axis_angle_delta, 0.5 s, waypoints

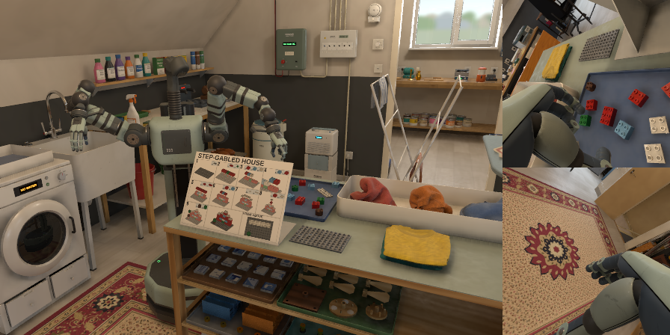R 435 -356 291, 0 0 -100, 100 0 0, 81, tips 13 -10 103, 18 89 104, 3 90 105, -11 90 102. L 430 466 188, -1 0 -100, -90 -43 0, 32, tips 13 -8 95, 13 -70 95, 5 -37 62, -9 -34 55. Base. Camera 2085 174 701, -94 10 -31, 11 99 -2

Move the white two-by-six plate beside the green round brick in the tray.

right position: 0.0 0.0 0.0
left position: 0.8 12.6 -2.4; rotation: 0.01 0.02 1.00 34.2; gripper: 2.9; thumb: 0.0 -0.2 -0.4; index: 0.0 0.3 -0.3; middle: 0.0 0.0 0.0; ring: 0.0 0.0 0.1
base: 0.0 0.0 0.0
